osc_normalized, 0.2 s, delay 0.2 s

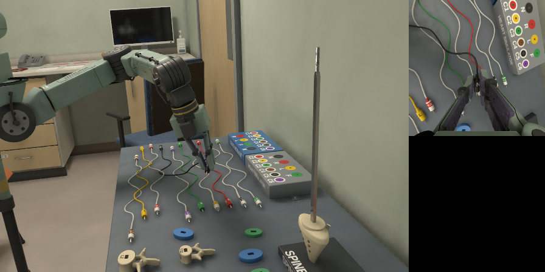R 737 -168 861, 29 8 -95, 91 -33 25, 11. Base. Camera 608 -1082 1221, 13 94 -30, 99 -16 -6

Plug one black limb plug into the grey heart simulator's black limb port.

[0.231, 0.131, 0.053, 0.109, -0.147, -0.114, 1.00, 0.000, 0.000, 0.000]
